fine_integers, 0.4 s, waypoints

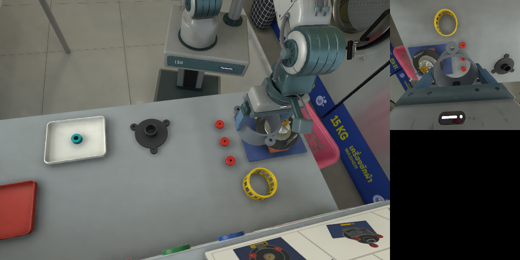R 565 152 1007, -1 1 -100, 27 -96 -1, 96. Camera 844 -38 1463, -46 7 -88, -6 99 11
56505,15184,100729,-31046,-4215,108,9554

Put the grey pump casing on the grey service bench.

63398,3343,95775,-31060,-4221,73,8564
